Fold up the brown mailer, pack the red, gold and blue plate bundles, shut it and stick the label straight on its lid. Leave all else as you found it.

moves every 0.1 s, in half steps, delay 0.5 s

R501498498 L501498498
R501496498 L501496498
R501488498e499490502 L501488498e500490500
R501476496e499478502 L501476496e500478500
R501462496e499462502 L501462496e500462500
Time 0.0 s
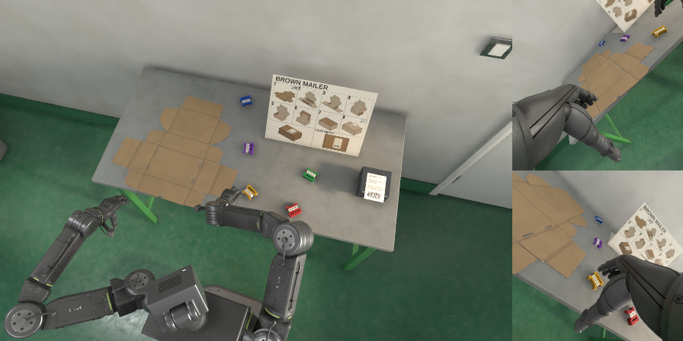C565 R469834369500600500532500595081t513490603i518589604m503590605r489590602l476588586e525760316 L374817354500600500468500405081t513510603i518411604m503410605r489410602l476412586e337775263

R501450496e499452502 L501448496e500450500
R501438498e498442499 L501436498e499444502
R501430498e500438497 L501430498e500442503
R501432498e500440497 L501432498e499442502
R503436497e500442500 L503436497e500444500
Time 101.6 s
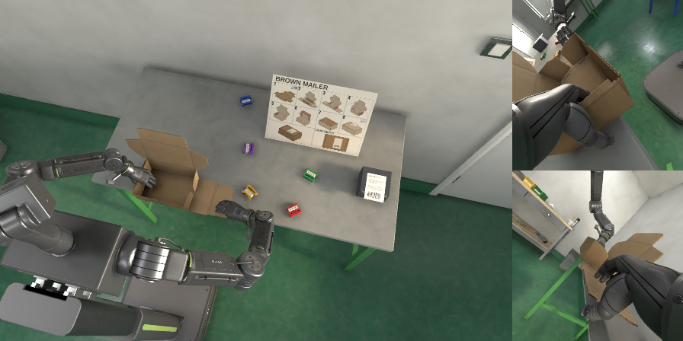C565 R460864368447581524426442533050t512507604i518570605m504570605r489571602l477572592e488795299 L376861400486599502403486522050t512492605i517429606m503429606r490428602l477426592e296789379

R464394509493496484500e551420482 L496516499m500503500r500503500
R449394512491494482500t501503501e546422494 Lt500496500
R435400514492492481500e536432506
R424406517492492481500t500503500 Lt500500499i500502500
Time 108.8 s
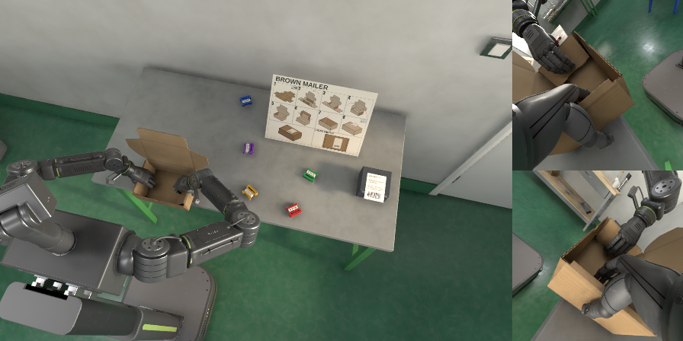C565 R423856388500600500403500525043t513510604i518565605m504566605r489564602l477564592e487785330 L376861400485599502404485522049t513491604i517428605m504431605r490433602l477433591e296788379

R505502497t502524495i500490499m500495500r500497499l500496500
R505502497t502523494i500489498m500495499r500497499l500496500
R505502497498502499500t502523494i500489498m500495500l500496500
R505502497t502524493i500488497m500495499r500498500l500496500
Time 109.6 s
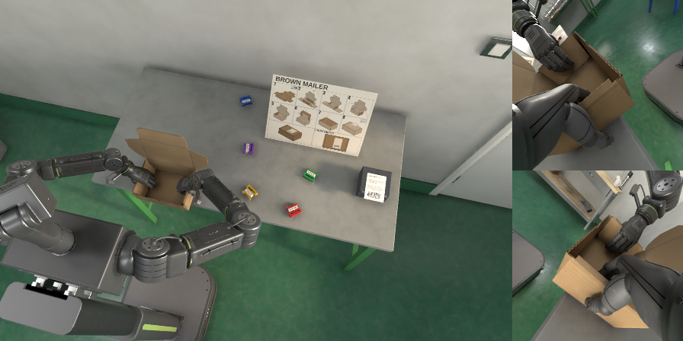C565 R425857388502600500403502526023t513522603i518556604m504558604r489559601l477559592e488785329 L375861400485599502404485522048t513491604i517429605m504431605r490432603l477433591e296788379

R505504497500500503500t503524490i500484494m500493498r500498500l500497500
R505502497502500507500t503524490i499483494m500493498r500498500l500497500
R505504497503500513500t503525489i499481493m500491497r500498500l500497500
R505504497504500514500t504525488i499480492r500498500
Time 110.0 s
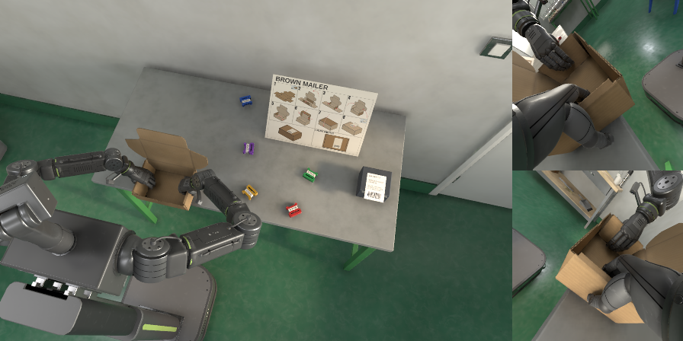C565 R427857387503600499404504526013t512528603i517553604m504554604r489557601l477555592e488785329 L375861400485599502404485522048t513491604i517429605m504431605r490432603l477433591e296788379

R507504498503500515500t504526488i499479491m501490496r500497500
R508506496504500514500
R508506496504500514500t503526487r500497499l500496499
R508506496506500515500
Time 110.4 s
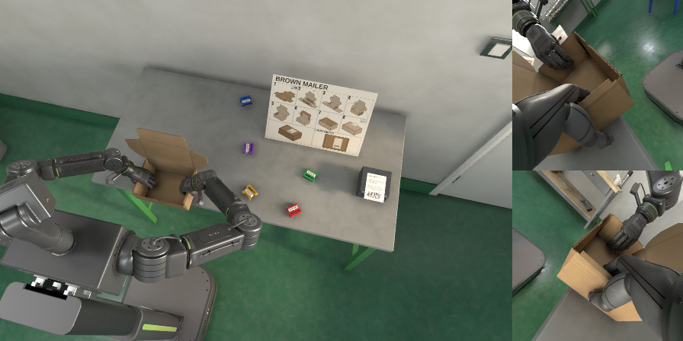C565 R427857387501600500403501526010t512530603i518552605m503553604r489555601l477552592e489785328 L375861400485599502404485522049t513491604i517428605m504431605r490432603l477433591e296788379

R508506496504502514500
hold
Rt503524489i497478490m500489495l502495499
hold
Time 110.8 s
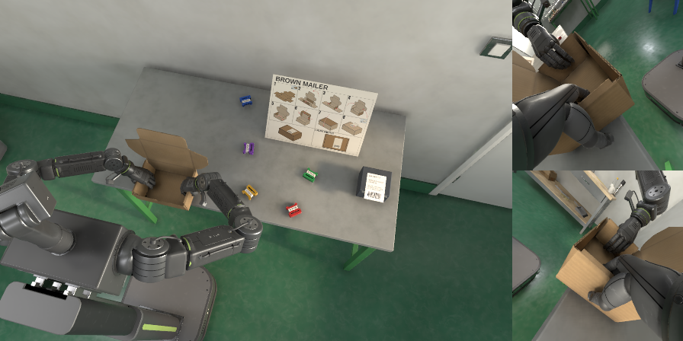C565 R428857387493600502404493526009t513531603i520552605m504553605r489554602l477552592e489786325 L375861400485599502404485522049t513491604i517428605m504431605r489432603l477433591e296788379

hold
hold
hold
R506508499500500497500
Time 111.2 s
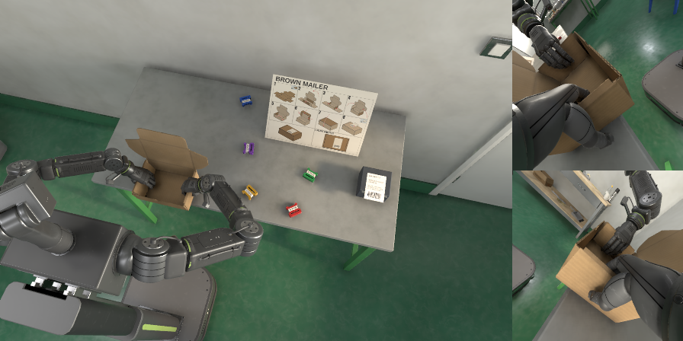C565 R428857387488599504404487526009t513531602i520552605m504553605r489554602l477553592e489787324 L375861400485599502404485522049t513491604i517428605m504431605r489432603l477433591e296788379

R504516498496500492500
R503520500496502486500
R503524500494502485500t504523490
R503526500496502483500t505526486i502481492m500492497l500497499
R504528498496502483500
R503528497494502482500
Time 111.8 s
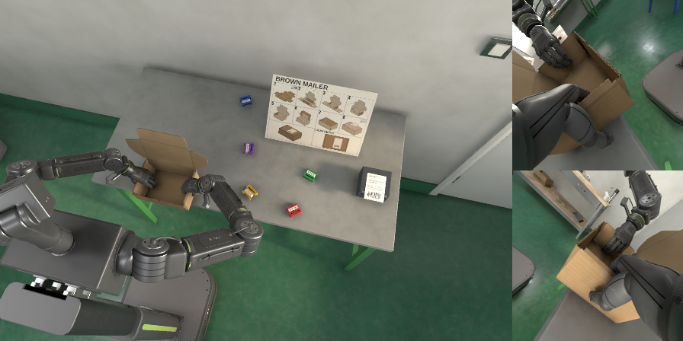C565 R428857387488599504404487525009t512531602i515552605m504553605r489554601l477553592e489787324 L375861400485599502404485522049t513491604i517428605m504431605r489432603l477433591e296788379

R503528497494502482500
R502528494494500485500
R505526494495500491500
R505526494
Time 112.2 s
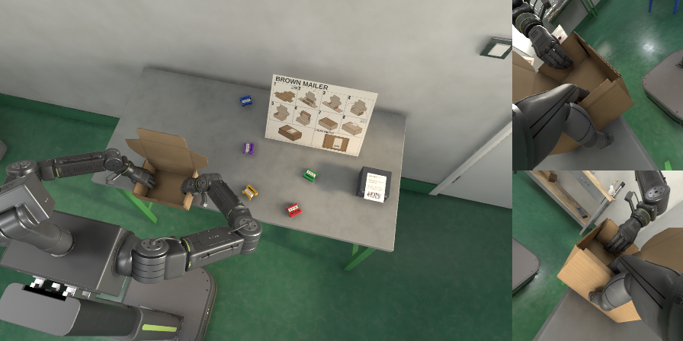C565 R428858387495600502403494525009t512531603i516552605m504552604r489553601l477552592e489786326 L375861400485599502404485522049t513491604i517428605m504431605r489432603l477433591e297788379

hold
R505528494
hold
hold
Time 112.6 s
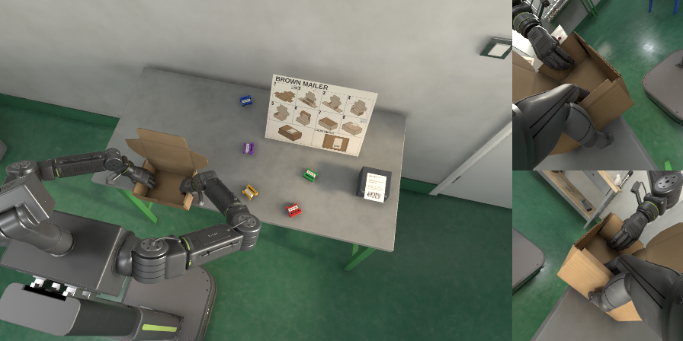C565 R427858388504600500403503526009t513530603i521551605m503552604r489553601l477551592e488785329 L375861400485599502404485522049t513491604i517428605m504431605r489432603l477433591e297788379

hold
hold
R508524494499500502500t505533481i496480492m500491497r501498500l500498500
R509522492499500507500t505535480i496479491r501497500
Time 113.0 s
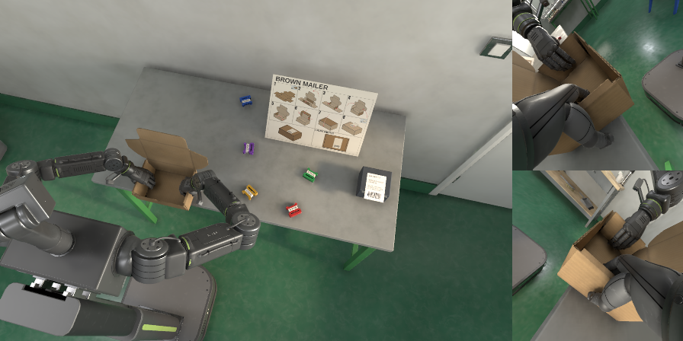C565 R427859388504600500404504526009t513529603i521551604m503552604r489552601l477551592e488785329 L375861400485599502404485522049t513491604i517428605m504431605r489432603l477433591e297789379

R511520493501500511500
R512516495501502514500t506534480i501478490l501497499
R511514496501502514500r500496499
R511512496503502515500
R512512495503502515500
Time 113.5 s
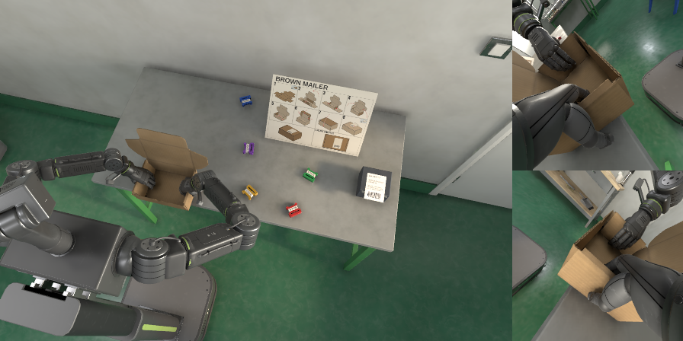C565 R427859387503600500403503526009t512530603i515551605m503552604r490553601l476551592e488786328 L375861400485599502404485522049t513491604i517428605m504431605r489432603l477433591e297789379

R511510493503502515500
R511508493503502515500
R511506493503502515500
Rm501489495r500494498
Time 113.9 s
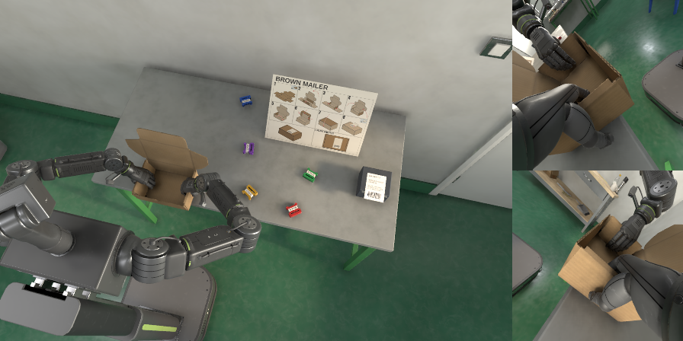C565 R428859387496600501403496526009t512531602i519552605m502553604r490553602l476552592e488786327 L375861400485599502404485522049t513491604i517428605m504431605r489432603l477433591e296789379

hold
hold
hold
hold
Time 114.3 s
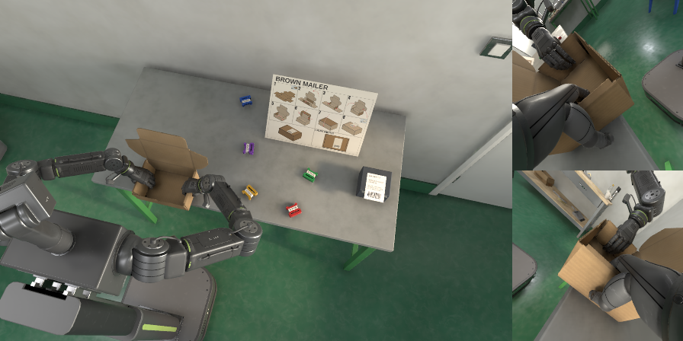C565 R428859387487599503404486525008t513532602i519552605m502553605r490554602l476554592e489788323 L375861400485599502404485522049t513491604i517428605m504431605r489432603l477433591e296788379

R501500498500500500500
hold
hold
R501500498
R501500498500500500500t505531482i498476489r501494498
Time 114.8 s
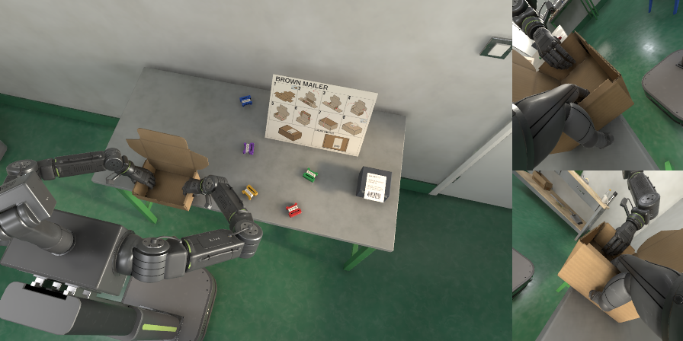C565 R428859387484599504405484525008t513533602i519552605m502553605r489554602l476554592e489788322 L375861400485599502404485522049t513491604i517427605m504431605r489432603l477433591e296788379

hold
hold
hold
R500500500t503523489i501482493m501492497r500496499l501497499 L496506499498502496500t500496500i500503501m500501500r500501499
Rt501507497i501495498m500498499r500499500l500499500 L493506499498502490500t500493500i500505501m500502500r500502499
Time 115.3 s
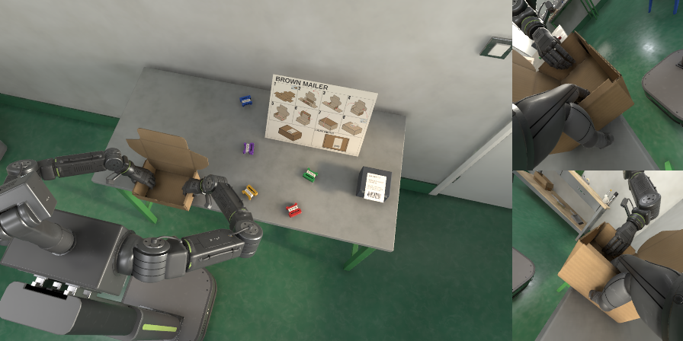C565 R428859387485599503404484524008t513532602i519552605m502553605r489553602l476553592e489788323 L376861400485599502404485522049t513491604i517428605m504431605r489432603l477433591e296788379

Rt500499500i500501500m500501500r500501500l500501500 L490506502496502483500t500492500i500506501m500503500l500502500
Rt500499500i499501500m500501500r500501500l500502500 L489504501497502482500m500503500r500501500
R503504497498504496500t500498500i499501500m500502500r500502500l500502500 L490504502t500494499i500507500m500504500r500501500l500503500
R504510495498506490500t500498500i499502500m500502500r500502500l500502500 Lt500494499i500507499m500506500r500501500l500503500
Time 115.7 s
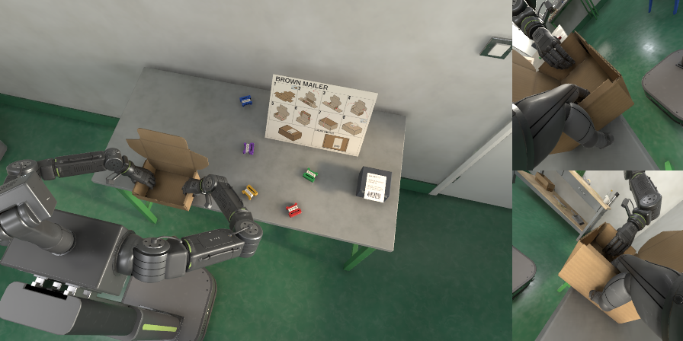C565 R428859387485599503404485524008t512532602i516553606m502553605r490553602l476553592e489788323 L376861400486599502404486522048t513490604i517428605m504431605r489432603l477433591e296788379

R504512495496504486500t500497500m500502500r500503499l500503500 L497502500500500497500t500493499i500507499m500506500l500504500
R504510495496504486500t500498500i499501499m500502499 L497500500t501492499i500507499m500507499r500502500l500504500
R501506496498502490500 Lt501492498i500507499m500506499l500504500
R501504498 Lt501492498i500507499m500507499r500502500l500504500
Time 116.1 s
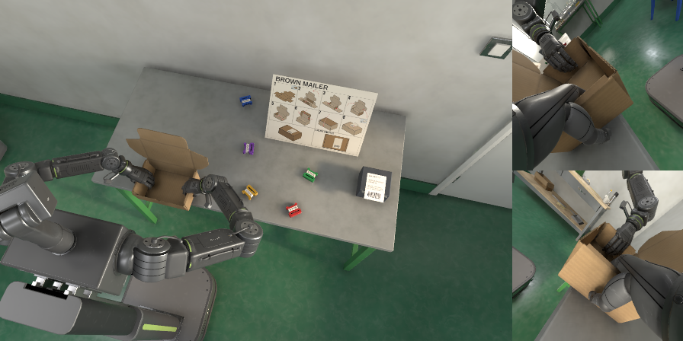C565 R428859387485599503404485525013t512530602i517555606m502556605r489556603l476556592e489788323 L375861400495600500403495524037t513482604i517433606m504433605r489433602l477435591e294789377

Rm500499500r501500500l500500499 Lt500492498i500507499m500506499r500502500l500504500
Lt500493498i500506499m500506499r500502500
R498498499500500500500m500498500 L500498497500500500500t500492498i500507499m500505499r500502500l500503500
R498498499i500498500r500499500l500499500 Lt501491497i500506499m500505499r500503500l500503500
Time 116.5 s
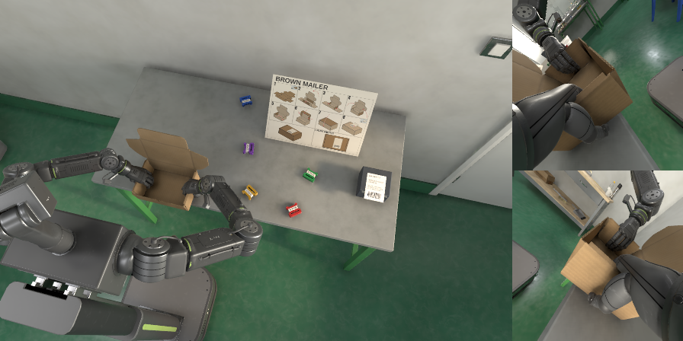C565 R429860386491600502404491527018t512528602i516558606m502559605r489559602l476559592e489787324 L375861400495600500403496524024t513475603i517439605m504439605r489434602l477439591e293789377

Rm500498500 Lt501489497i500506499l500503500
Rr500498500 L500500500t501488496i500506499m500504500r500503499l500503500
Lt501487495i500506498m500504499r500503499l500503500
Lt501486494i500508498m500505499l500503500
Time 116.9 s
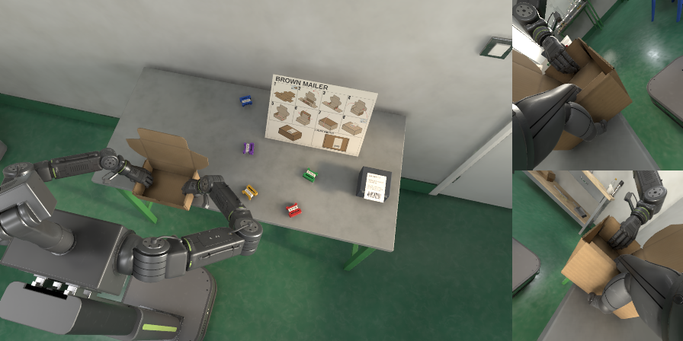C565 R429860387493600502404493527019t512528602i515559605m502559605r490559602l476559591e489787324 L374861400495600500403495524012t514469602i517445604m504445604r489437602l477443591e293789377

R496500499498500496500 L502498501t501485493i500509497m500506498r500502500
R493500499498500490500 L503494503501500496500t501484492i500510497r500502500l501502500
R492502501497500485500 L503494503t501482491m500506498
R492502501497502482500t500498501i501501500l500502500 Lt501481491i499511496m500507498r500502500
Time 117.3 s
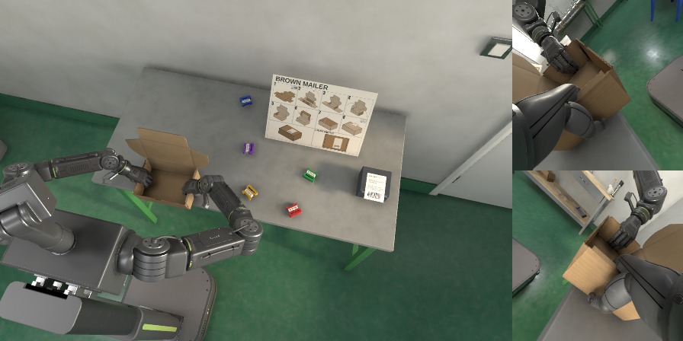C565 R429860387493600501404493527017t512528602i515557605m502557605r490558602l476558591e489787324 L374861400495600500403495524006t514466602i517448604m504448604r489440602l476447591e293789377

Rt500498501m501499500r499500500 L501496498t502480490i499512496r500502500l500502500
Rt500498501 Lt502478489i499513495m501508497r500502500
R500500497498500496500 Lt502477488i500514495r500502500
R501500498500500497500t501500500 Lt502476487m501509497r500502500
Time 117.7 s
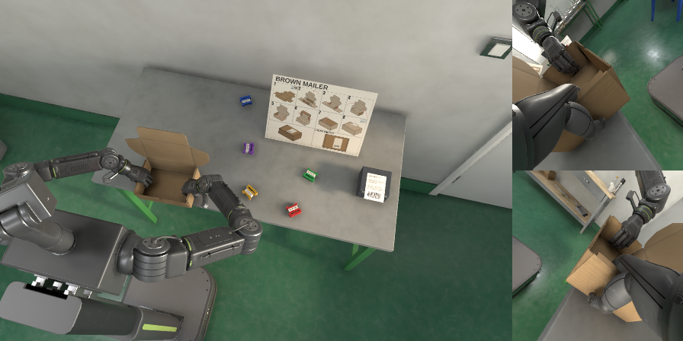C565 R428860387497600500404497527017t512527602i515557605m502557605r490557602l476558591e489787326 L375861401496600501403496524004t514466602i518449604m503449604r490443601l477450591e293789377

Lt502475486i500515494r500503500
Rt501501500 Lt503474485i499516493m500510496l501502500
Rt500500501i501500500l501499500 Lt503473484i499517493m500511495r500503499
Rt501504500i501496499r500494500l501494500 Lt503472483i500518492r500503499
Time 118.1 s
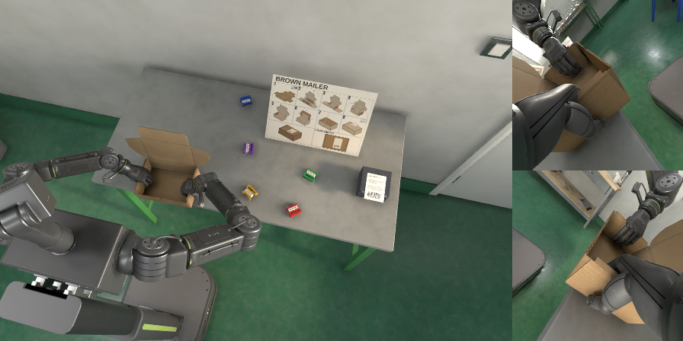C565 R428860387502600499404502528021t512524603i516558605m503557605r489558602l476560591e488786327 L375861401497600501403496525004t514466602i517449604m503449605r490445601l477451592e293789377

Rt501511497i501493498m501497499
Rt502513496i500492498m501496499r501498500 Lt504470482i500519492m501512495l501503499
Rt501507498i500497500m500498500r501498499 Lt503469480
Rt500503499r501498499l500498500 L498498496t503468479
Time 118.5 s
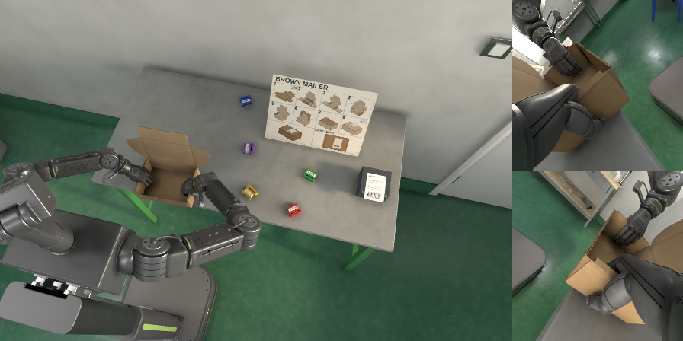C565 R428861387503600499404503527021t512524603i516558605m503557605r489558602l476560591e488786327 L375861401497600501403497525004t514465602i516449605m503449605r490448601l477451592e293789377

Rt500500501i500501500r500499500 Lt503466478i496519491
Rt500499500i500501500m500501500r500501500
Rt500499500i500502500r499500500 Lt503468479i496519491l500501500
Ri500501501m500499500l499500500 Lt502470481i495518491
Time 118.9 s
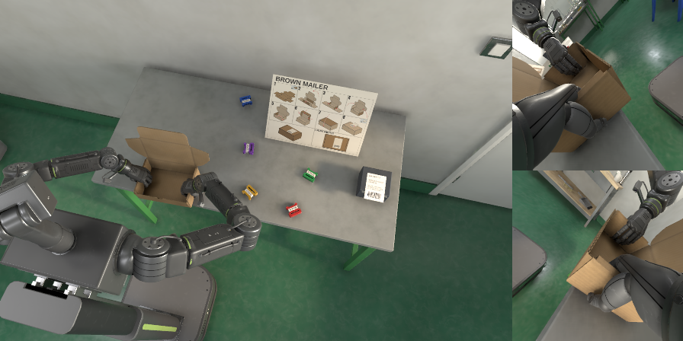C565 R428861387503600499404504528012t513528603i517552604m504554604r489555602l477554591e488786327 L375861401497600501403497524003t515466603i520450605m503450605r489450601l477452592e293789377

Rm500499500 Lt501472483i496517492m500510495r500501500
Lt502473484i498516493r500500501l501502499
Rt501506499i500497499m500498500r501499500l500499500
Rt502521493i500489496m500494498r501497499 Lt502473485r501501500
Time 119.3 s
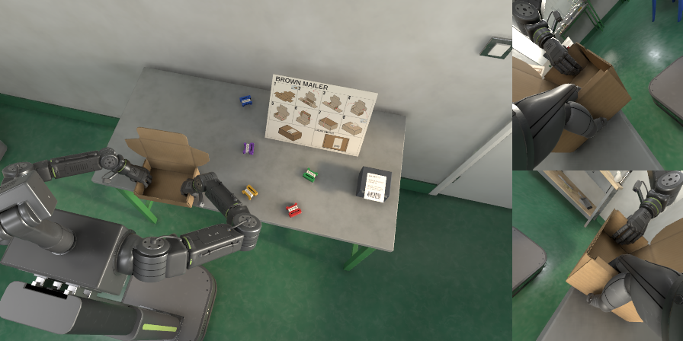C565 R428861387503600499404503527015t513526604i517553604m503555605r490555602l477553592e488786327 L375860401497600501403497524003t515466603i522450605m504450605r489450601l478452592e293789377

R500498497500500503500t505534482i499481492m500490496r501495498l501498500 Lt503473484r501503499l501501500
Rt506538476i499480491m501488495r501494498l501497500
Rt506534478m501491496r500496499 L503498497t504471483r500502500
Rt506534477i500481491m501490496l500497499
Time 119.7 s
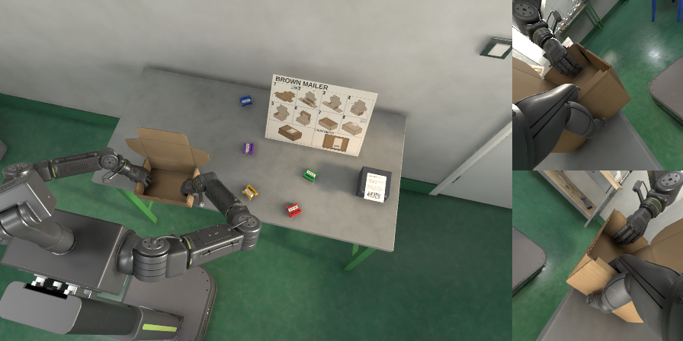C565 R428861387503600499404503527016t513526603i517553605m503554605r489555602l476554592e488786327 L375860401497600501403497525003t514466602i516449605m503450605r489449602l477451592e293789377

R498498499502500504500
Ri497482491r500496499
Rt506535477l500498500 Lr500503499l500501499
hold
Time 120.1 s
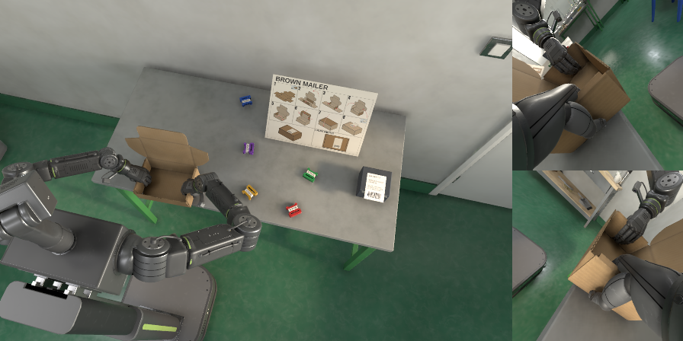C565 R428861387503600499404503527004t513533602i518548603m504550603r490551601l477552592e488786327 L375861401497600501403497525003t513466603i514450604m503450605r490450601l477451592e293789377

hold
R497496500500502503500
Ll499500500
Rr501495498l501497499
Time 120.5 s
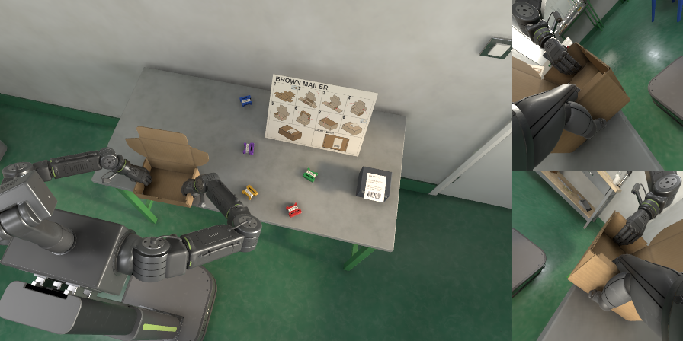C565 R429861387501600500404501527004t513533602i518548604m504549604r489551601l477551591e488786327 L375861401497600501403497525003t513466603i514450604m503450605r490450602l477451592e293789377

R497498497502500501500
hold
hold
hold
R497500500500502503500t505533479i498483492m500492496r500496499l500498500 L501500498500498497500
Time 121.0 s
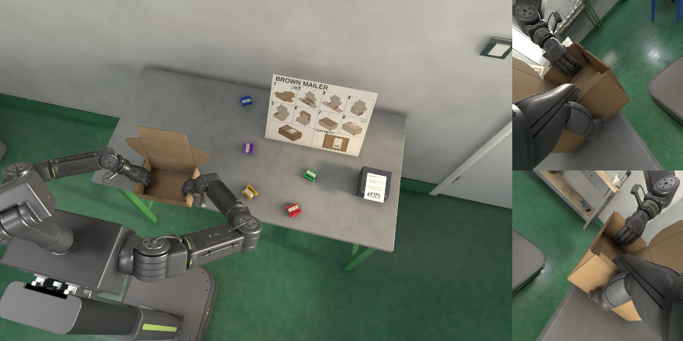C565 R429861387500600500404500527004t513532602i519548604m504549604r489551601l477551592e488786326 L375861401497600501403497525003t513466603i514450604m503450605r490450602l477451591e293789377

R497504500502502510500t504531481i498485493 L500504497498498490500
R498510499503502515500t504529483i498486494m500493497 L500510497497500482500
R498514499505500519500t504528484 L500514497495500478500
R498518499505500522500i501487494m500494497l501497499 L500518497495500475500t504472484i503515494l501501500
R501522498505502525500t504528485i501488495m500495498 L498522499493498474500
R501526498504504524500i501488494l500498499 L497526497493498474500i502512495m501507496r500501500l501502500
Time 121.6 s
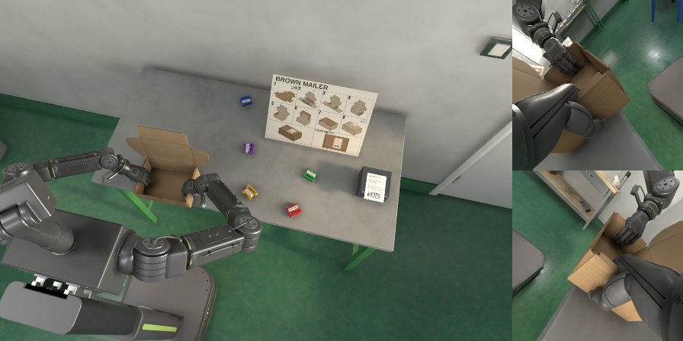C565 R429861387500600500404500527004t513532602i518548604m504549604r490551601l477551592e489786326 L375861401497600501403497525003t513466603i514450604m503450605r490450602l476451591e293789377

R501528498m500496498 L494528498t504471484i499513494m501507496r500502499
R501530498498504512500 L494530498t504470485i498512495
Ri499490495l501499500 L494532498496500492500t504470484m500506497l501501500
R501530498496504507500 L494532498497500495500t504469483i498511494m500506497r500501500
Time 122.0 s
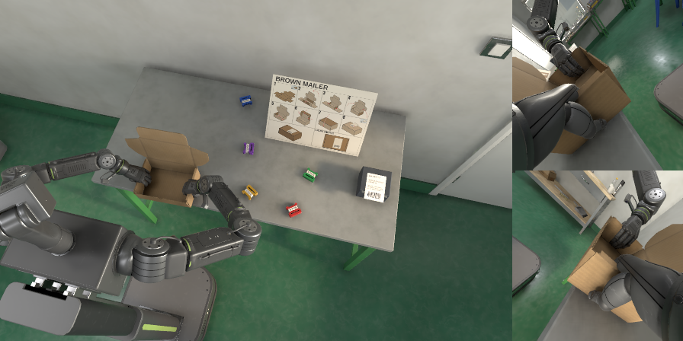C565 R428861387491600503404491526004t513531603i517546603m504548603r490549601l477550592e488789324 L375861401508600499403508525003t513468603i517452604m503452605r490452601l476451591e292791374

R501530498496504507500 Lt504469484l501501500
R501530498495504506500 L494530498495502496500t504470485i499511495
R501530498496502505500t504529485 Lt504469484i499512495r500502500
L497530497495502496500i499512494l501502499
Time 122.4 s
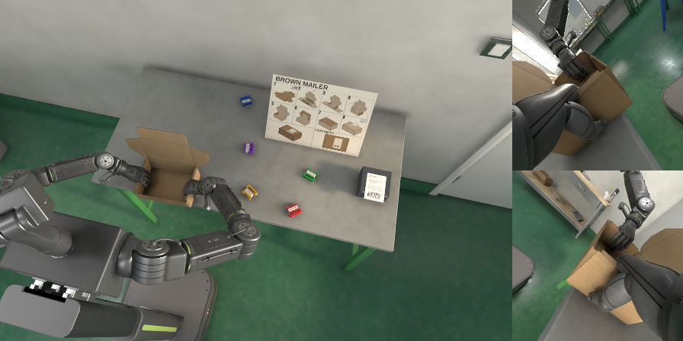C565 R428861387487599505404486526004t513529603i518545603m504547603r490548601l476550591e487789324 L376861401514599499404514524004t513470604i519454604m504454604r490453601l476453592e292792373

hold
L497530497
Lr500503499l501501500
hold
